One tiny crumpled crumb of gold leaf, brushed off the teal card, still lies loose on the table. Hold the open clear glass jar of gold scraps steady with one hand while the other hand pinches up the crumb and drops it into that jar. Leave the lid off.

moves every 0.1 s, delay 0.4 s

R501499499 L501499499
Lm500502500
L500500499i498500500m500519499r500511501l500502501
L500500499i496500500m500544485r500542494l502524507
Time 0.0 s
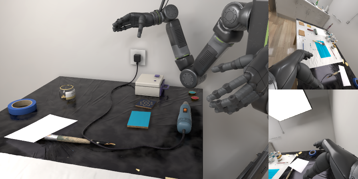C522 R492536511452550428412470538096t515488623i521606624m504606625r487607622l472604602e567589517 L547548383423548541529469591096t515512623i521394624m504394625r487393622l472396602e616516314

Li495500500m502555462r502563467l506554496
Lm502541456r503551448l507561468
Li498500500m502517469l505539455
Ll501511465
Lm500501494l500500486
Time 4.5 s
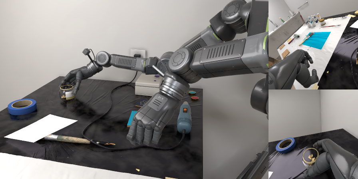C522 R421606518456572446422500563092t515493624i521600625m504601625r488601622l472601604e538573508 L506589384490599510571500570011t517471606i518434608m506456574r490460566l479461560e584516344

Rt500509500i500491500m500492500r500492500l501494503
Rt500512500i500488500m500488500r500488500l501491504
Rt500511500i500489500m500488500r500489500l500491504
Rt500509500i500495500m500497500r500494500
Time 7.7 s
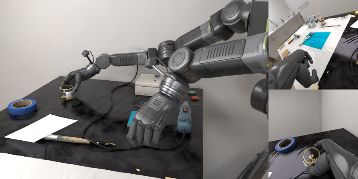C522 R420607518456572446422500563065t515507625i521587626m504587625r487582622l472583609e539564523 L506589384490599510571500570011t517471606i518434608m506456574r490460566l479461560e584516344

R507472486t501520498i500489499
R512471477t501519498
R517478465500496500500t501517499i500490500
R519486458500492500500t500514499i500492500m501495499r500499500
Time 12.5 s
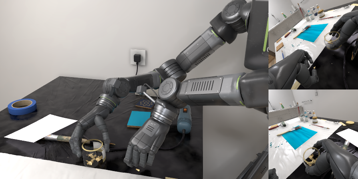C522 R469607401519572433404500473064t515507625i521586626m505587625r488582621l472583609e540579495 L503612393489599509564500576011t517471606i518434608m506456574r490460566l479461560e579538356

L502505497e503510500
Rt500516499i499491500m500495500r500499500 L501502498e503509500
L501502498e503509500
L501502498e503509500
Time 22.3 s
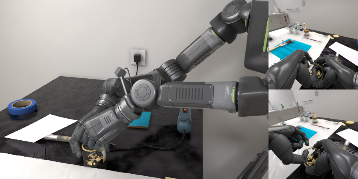C522 R469607401519572433404500473065t515507625i521587626m504587626r487582621l472583609e540579495 L471595400468583546581499558008t518469606i518436608m507457574r490460566l479461559e580545360

R498483505 L526483495
R495475511 L517490497
R492471520
R488476532500503500500
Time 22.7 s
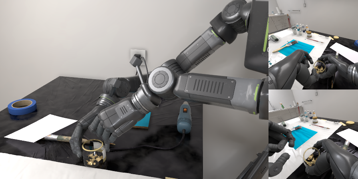C522 R469606401519572433404500473064t515507625i521587626m504587626r487583622l472583609e540579496 L483586396467582546581500558008t518469606i518436608m507457574r490460566l479461559e586543345

R484485541500507500500
R484493545500510500500
R483496546500513500500
R483498546500514500500
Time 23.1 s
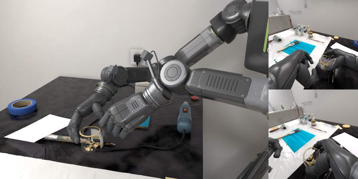C522 R465596410518572433403500475064t515507625i521587626m504587626r487583622l472583609e537575502 L487584395467582546581499558008t518469606i518436608m507457574r490460566l479461559e588542342

R482499547500514500500
R482499546500514500500
R482499546500514500500
R482498546501513500500
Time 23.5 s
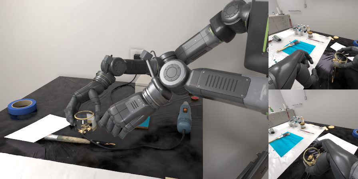C522 R458594429506572431400500492064t515507625i521587626m504587626r487583622l472583609e541573513 L487584395468583546581499558008t518469606i518436608m507457574r490460566l479461559e588542342

R483498546501513501500
R483498545500514501500
R483499545500514500500
R482498545500514500500e502493511
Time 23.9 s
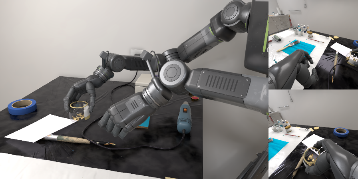C522 R449595449492572431401501512064t515507625i521587626m504587626r487583622l472583609e544572521 L487584395468583546581499558008t518469606i518436608m507457574r490460566l479461559e588542342

R483499545500514500500
R482498546501514500500
R483498545501514500500
R483498545500514501500
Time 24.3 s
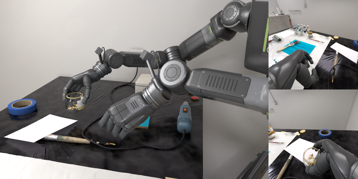C522 R441595469478572434405500532064t515507625i521587626m504587626r487583622l472583609e546570526 L487584395468583546581499558008t518469606i518436608m507457574r490460566l479461559e588542342

R483498545500513501500
R482498545500513500500
R482499544501512500500
R484506541501507500500
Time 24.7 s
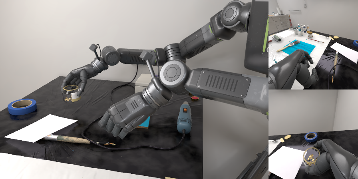C522 R433595489465572440414500550064t515507625i521587626m504587626r487583622l472583609e547568528 L487584395468583546581499558008t518469606i518436608m507457574r490460566l479461559e588542342

R485512537
R490518527
R494521517
R498520509
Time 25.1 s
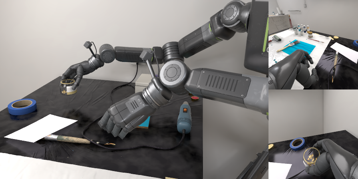C522 R425596508456572446422500563064t515507625i521587626m504587626r487583622l472583609e544566528 L487584395468583546581499558008t518469606i518436608m507457574r490460566l479461559e588542342

R499514504
R501507501
hold
hold
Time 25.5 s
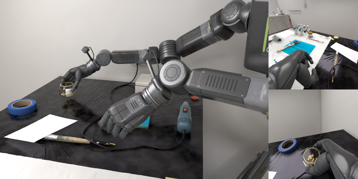C522 R421604517456572446422500563064t515507625i521587626m504587626r487583622l472583609e541564526 L487584395468583546581499558008t518469606i518436608m507457574r490460566l479461559e588543342

hold
hold
hold
hold
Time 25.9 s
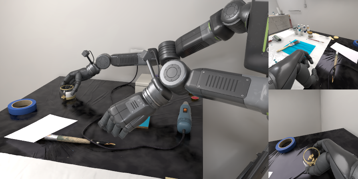C522 R421607517456572446422500563064t515507625i521587626m504587625r487583622l472583609e540565524 L487584395468583546581499558008t518469606i518436608m507457574r490460566l479461559e588542341

R502498499
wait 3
Rt500508500i500495500m500497500
Rt501500500i500499500m500499500r500499500
Rt500499500i500501500m500501500r500501500l500501500
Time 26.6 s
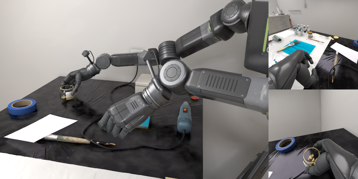C522 R421607517456572447423500563065t515507625i521587626m504588626r487583622l472583609e540565524 L487584395468583546581499558008t518469606i518436608m507457574r490460566l479461559e588543342

Rt500499500i500502500m500502500r500502500l500502500
Rt500499500i500503500m500503500r500503500l500503500
Rt500498500i500503500m500503500r500504500l500503500
Rt500492500i500508500m500508500r500513500l501508499
Rt500489500i500510500m500510500r500515499l501512496
Rr500512499
Rl500507497
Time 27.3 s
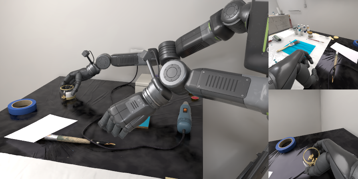C522 R421607517456572446423500563070t516505625i521589626m504590626r487585622l472586609e540565524 L487584395468583546581499558008t518469606i518436608m507457574r490460566l479461559e588542342

hold
hold
hold
hold
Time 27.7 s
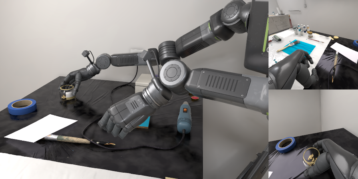C522 R421607517456572446423500563091t515494625i521600626m504600626r487600622l474595607e540565524 L487584395468583546581499558008t518469606i518436608m507457574r490460566l479461559e588542342

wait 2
R503496501
R505493503
R507488506
R508485508
R510481511
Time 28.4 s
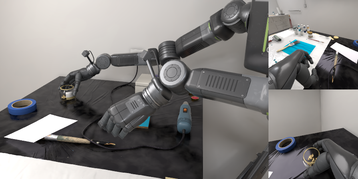C522 R421607517456572446423500563092t515493625i521600626m504600626r487601621l472600605e540565524 L487584395468583546581499558008t518469606i518436608m507457574r490460566l479461559e588543342

R513477513e511490522
R514473516
R515471517
R515473516
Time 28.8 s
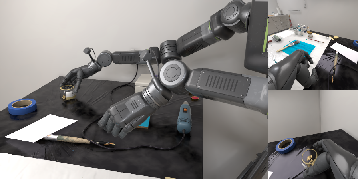C522 R423603520456572446423500563092t515493625i521600626m504600626r487601621l472600605e543564529 L487584395468583546581499558008t518469606i518436608m507457574r490460566l479461559e588542342

R514474515
R510480511
hold
R503497500
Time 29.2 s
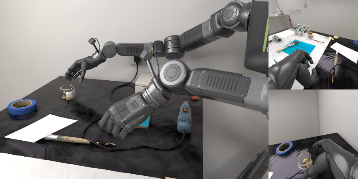C522 R429592527456572447423500563092t515493625i521600626m504600626r487601621l472600605e549558539 L487584395468583546581499558008t518469606i518436608m507457574r490460566l479461559e588542342

hold
hold
R501498500
hold
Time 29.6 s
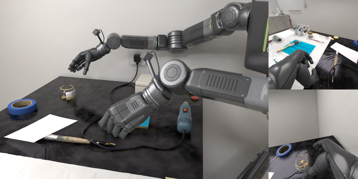C522 R432586531456572447423500563092t515493625i521600626m504600626r487601621l472600605e551555543 L487584395468583546581499558008t518469606i518436608m507457574r490460566l479461559e588542342

hold
hold
hold
hold
hold
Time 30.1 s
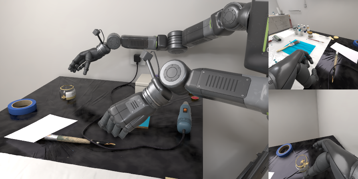C522 R432586531456572446422500563092t515493625i521600626m504600626r487601621l472600605e551555543 L487584395468583546581499558008t518469606i518436608m507457574r490460566l479461559e588542342

hold
hold
hold
hold
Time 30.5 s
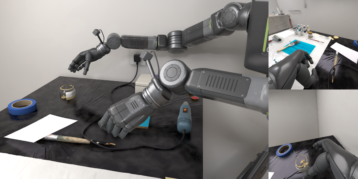C522 R432586531456572446423500563092t515493625i521600626m504600626r487601621l472600605e551555543 L487584395468583546581499558008t518469606i518436608m507457574r490460566l479461559e588542342

hold
hold
hold
hold
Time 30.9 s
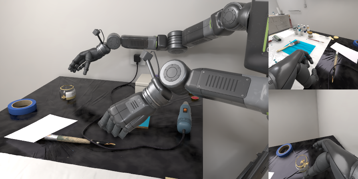C522 R432586531456572446423500563092t515493625i521600626m504600626r487601621l472600605e551555543 L487584395468583546581499558008t518469606i518436608m507457574r490460566l479461559e588542342

done
